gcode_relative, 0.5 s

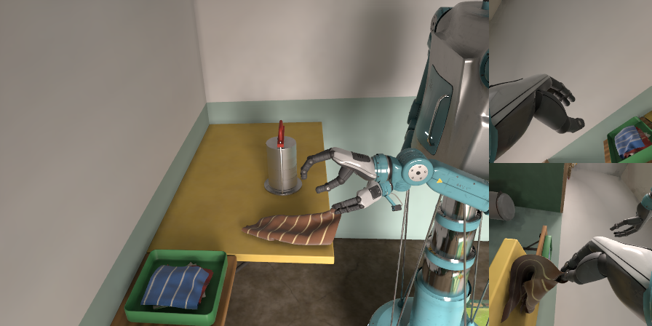R 360 48 123, 88 -7 -47, 28 88 39, 0, tips 14 41 125, 23 48 125, 4 48 126. L 435 260 357, 79 6 -62, -61 -4 -79, 40, tips 15 -19 124, 21 -74 125, 4 -75 125. Base. Camera 440 1079 865, 16 -86 -48, -99 -14 -8

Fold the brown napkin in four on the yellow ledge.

T1 G91 G1 X2.2 Y-16.3 Z33.0 A15.0 B2.8 C-8.5 S0.0
